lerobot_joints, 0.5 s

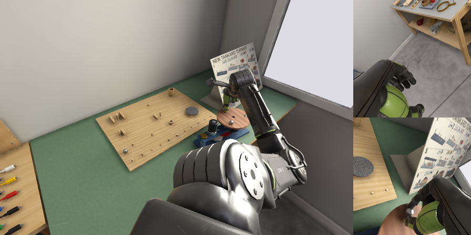R joints -43 36 85 99 37 -84 24, 55 -744 121, 0 0 -100, 18 -98 0, 4, tips 14 33 124, 16 59 125, 7 45 62, -10 43 56, -22 42 51. L joints -47 59 93 131 68 -109 41, 221 532 284, 1 1 -100, -71 -71 -1, 41, tips 15 -19 124, 21 -75 125, 4 -75 125, -13 -75 121, -28 -76 109. Torso joints 463. Base. Head -70 40. Camera 47 -80 592, 26 -72 -64, -94 -34 0
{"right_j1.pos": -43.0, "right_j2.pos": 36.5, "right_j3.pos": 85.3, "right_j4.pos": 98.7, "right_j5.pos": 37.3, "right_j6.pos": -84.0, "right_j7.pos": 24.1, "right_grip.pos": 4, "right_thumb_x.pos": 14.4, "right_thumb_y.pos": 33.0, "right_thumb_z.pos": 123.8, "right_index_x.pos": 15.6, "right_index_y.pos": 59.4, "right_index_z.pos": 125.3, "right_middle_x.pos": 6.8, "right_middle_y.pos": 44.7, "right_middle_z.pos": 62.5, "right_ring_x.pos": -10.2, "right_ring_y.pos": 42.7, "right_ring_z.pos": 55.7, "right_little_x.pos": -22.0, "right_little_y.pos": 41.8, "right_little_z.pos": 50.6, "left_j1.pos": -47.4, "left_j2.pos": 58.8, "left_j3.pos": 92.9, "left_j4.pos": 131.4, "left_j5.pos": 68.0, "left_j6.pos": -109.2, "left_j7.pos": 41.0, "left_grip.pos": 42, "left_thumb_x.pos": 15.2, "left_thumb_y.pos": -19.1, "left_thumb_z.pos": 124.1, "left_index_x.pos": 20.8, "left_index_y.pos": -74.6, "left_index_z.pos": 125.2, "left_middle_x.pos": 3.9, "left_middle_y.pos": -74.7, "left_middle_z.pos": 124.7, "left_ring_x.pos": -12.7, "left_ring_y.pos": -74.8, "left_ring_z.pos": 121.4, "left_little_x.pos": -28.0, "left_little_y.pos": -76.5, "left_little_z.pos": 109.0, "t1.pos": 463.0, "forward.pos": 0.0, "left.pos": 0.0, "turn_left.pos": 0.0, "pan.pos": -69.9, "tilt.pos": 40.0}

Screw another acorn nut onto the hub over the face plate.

{"right_j1.pos": -42.9, "right_j2.pos": 36.1, "right_j3.pos": 85.0, "right_j4.pos": 99.7, "right_j5.pos": 37.2, "right_j6.pos": -84.6, "right_j7.pos": 24.7, "right_grip.pos": 0, "right_thumb_x.pos": 19.5, "right_thumb_y.pos": 50.0, "right_thumb_z.pos": 117.8, "right_index_x.pos": 18.0, "right_index_y.pos": 43.9, "right_index_z.pos": 119.5, "right_middle_x.pos": 6.8, "right_middle_y.pos": 44.8, "right_middle_z.pos": 62.5, "right_ring_x.pos": -10.3, "right_ring_y.pos": 43.0, "right_ring_z.pos": 55.3, "right_little_x.pos": -21.6, "right_little_y.pos": 41.8, "right_little_z.pos": 50.7, "left_j1.pos": -47.4, "left_j2.pos": 58.9, "left_j3.pos": 92.9, "left_j4.pos": 131.4, "left_j5.pos": 68.0, "left_j6.pos": -109.2, "left_j7.pos": 41.0, "left_grip.pos": 42, "left_thumb_x.pos": 15.2, "left_thumb_y.pos": -19.2, "left_thumb_z.pos": 124.1, "left_index_x.pos": 21.1, "left_index_y.pos": -74.8, "left_index_z.pos": 125.0, "left_middle_x.pos": 3.9, "left_middle_y.pos": -74.7, "left_middle_z.pos": 124.7, "left_ring_x.pos": -12.5, "left_ring_y.pos": -74.6, "left_ring_z.pos": 121.1, "left_little_x.pos": -27.9, "left_little_y.pos": -76.5, "left_little_z.pos": 109.0, "t1.pos": 463.0, "forward.pos": 0.0, "left.pos": 0.0, "turn_left.pos": 0.0, "pan.pos": -69.9, "tilt.pos": 40.0}
